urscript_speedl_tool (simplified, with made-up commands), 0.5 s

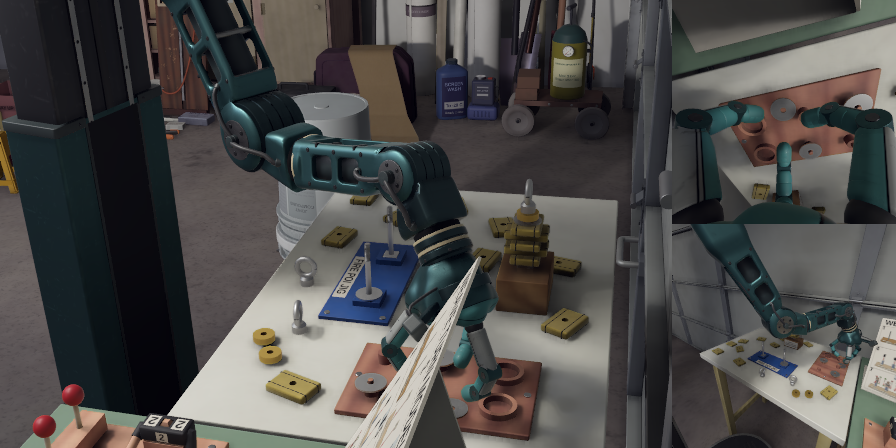R 98 600 868, -1 100 0, -51 -1 86, 46, tips 0 -34 142, 26 15 136, -26 15 136. Base. Camera 647, -2 42 91, 100 5 0

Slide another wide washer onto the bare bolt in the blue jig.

speedl(in_tool([-0.002, 0.000, 0.060, 0.01, -0.01, 0.00]), a=5)
rq_move(175)
set_thumb([0.000, 0.004, -0.005])
set_index([0.001, 0.000, -0.001])
set_middle([0.000, -0.001, 0.000])
set_base([0.000, 0.000, 0.000])
